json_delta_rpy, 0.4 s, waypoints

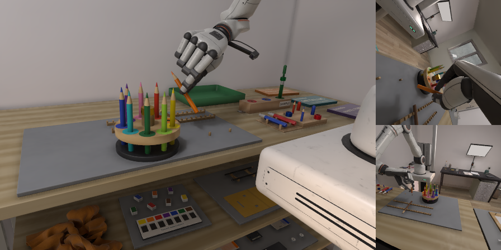R 529 106 128, 15 55 -82, -70 64 30, 0, tips 21 53 176, 23 81 177, 9 63 89, -14 60 80, -31 60 72. Base. Camera -51 464 273, 79 -50 -35, -52 -85 4

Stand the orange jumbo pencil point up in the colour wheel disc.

{"arm": {"position": {"x": -36.7, "y": 42.0, "z": 25.2}, "rotation": {"roll": 13.4, "pitch": -19.0, "yaw": 14.1}, "thumb": {"thumb_x": 1.2, "thumb_y": 11.6, "thumb_z": -3.7}, "index": {"index_x": 1.6, "index_y": -10.2, "index_z": -3.3}, "middle": {"middle_x": -0.1, "middle_y": -0.6, "middle_z": 0.6}, "ring": {"ring_x": -0.2, "ring_y": 0.3, "ring_z": -0.2}, "little": {"little_x": 0.8, "little_y": -0.4, "little_z": 0.3}}}
